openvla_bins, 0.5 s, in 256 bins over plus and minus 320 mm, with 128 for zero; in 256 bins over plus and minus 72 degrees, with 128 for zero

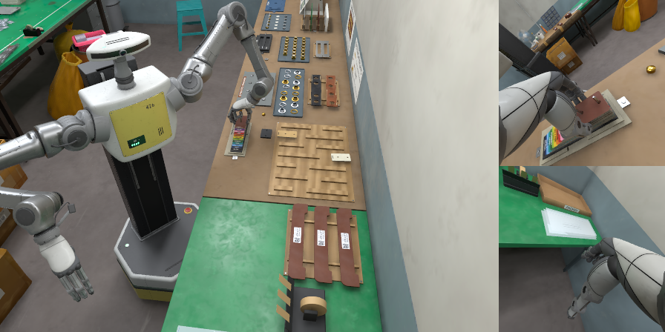R -492 322 1061, 2 73 68, 62 53 -58, 104, tips 9 -10 133, 25 112 135, 7 113 135, -11 113 131. L -42 -227 1834, 2 73 68, 99 7 -10, 48, tips 13 -17 134, 26 -82 136, 7 -82 136, -11 -47 60. Base. Camera 1139, -2 -73 -68

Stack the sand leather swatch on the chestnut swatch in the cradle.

128 128 128 128 128 128 255 128 128 128 128 128 128 128 128 128 128 128 128 133 119 118 128 135 135 162 127 132 128 128 124 128 128 124 128 128 129 131 128 128 128
